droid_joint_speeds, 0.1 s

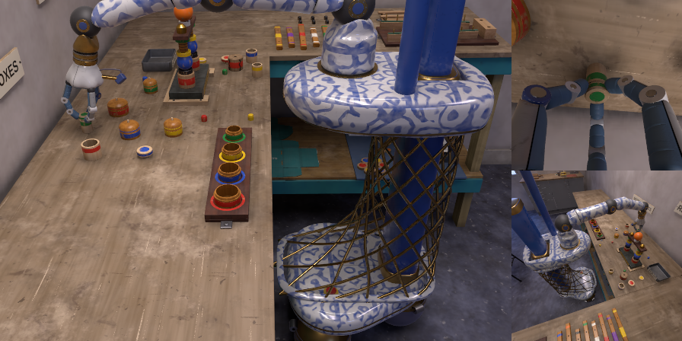R joints -7 77 -3 30 5 61 -64, 761 89 890, 20 5 -98, 34 93 12, 22, tips 0 -19 145, 17 9 145, -16 9 145. Torso joints 591. Base. Camera 261 1313 1517, 3 -83 -55, -100 -2 -2

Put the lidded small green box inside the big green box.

[0.00, 0.08, 0.00, -0.10, 0.00, 0.03, 0.00, 0.79, 0.000, 0.021, -0.026, -0.021, -0.009, -0.042, 0.024, -0.015, -0.040, -0.001, 0.000, 0.000, 0.00]
